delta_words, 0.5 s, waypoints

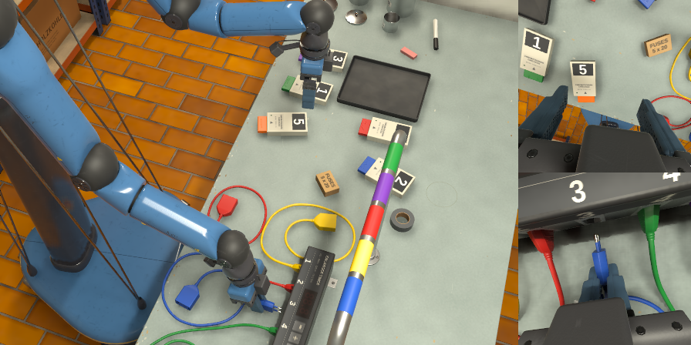R -11 1409 643, 24 97 -9, -35 0 -94, 12. L 118 1205 1115, 0 100 0, -17 0 -99, 94. Camera 1427, -1 81 58, 100 1 0

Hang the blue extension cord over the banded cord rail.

R up 2 ccw 1 open 22 L left 1 up 1 tipaway 0
